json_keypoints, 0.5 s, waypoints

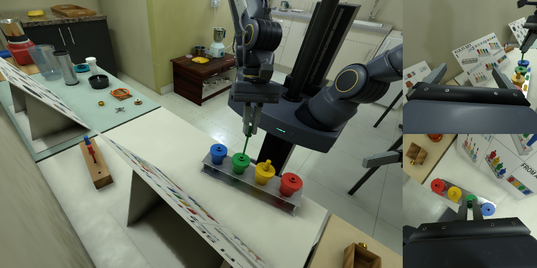R 437 49 1016, 29 27 -92, 69 -73 0, 11. L 435 341 1078, 82 -57 -7, -56 -75 -35, 110. Base. Camera 830 218 1329, -58 -50 -64, -68 73 5
{"right": {"points": [402.1, 16.4, 1126.2, 426.2, 60.2, 1016.0, 447.6, 37.5, 1016.0]}, "left": {"points": [337.2, 409.5, 1086.8, 398.9, 291.9, 1055.3, 471.5, 389.4, 1101.3]}, "base": [0.0, 0.0, 0.000]}

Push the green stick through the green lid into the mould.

{"right": {"points": [406.2, 19.8, 1100.6, 431.6, 56.6, 988.8, 445.4, 42.1, 988.9]}, "left": {"points": [337.2, 409.4, 1087.0, 398.8, 291.8, 1055.3, 471.4, 389.3, 1101.5]}}
